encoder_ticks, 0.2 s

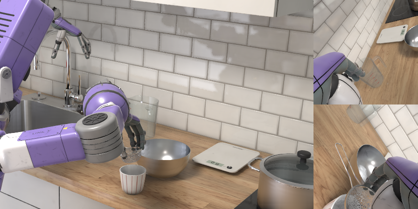R joints 134 22 -88 111 -108 70 -146, 482 68 131, 22 -17 -96, 55 83 -2, 58, tips 15 9 124, 21 82 125, 4 82 125, -12 76 122. L joints 79 120 -14 96 119 -87 -1, 318 482 330, 0 0 -100, -100 0 0, 96, tips 15 12 123, 21 -106 124, 4 -106 125, -13 -107 122. Torso joints 383. Camera 282 -1371 730, 18 94 -30, 98 -18 4
3576,2295,1042,3315,823,2845,382,58,15,9,124,21,82,125,4,82,125,-12,76,122,2942,3409,1894,3145,3400,1062,2037,96,15,12,123,21,-106,124,4,-106,125,-13,-107,122,383

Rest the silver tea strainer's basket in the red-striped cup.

3575,2312,1039,3320,811,2843,385,43,16,21,123,21,75,124,4,78,125,-12,76,122,2941,3410,1894,3146,3400,1062,2037,96,15,12,123,21,-106,124,4,-106,125,-13,-107,122,383
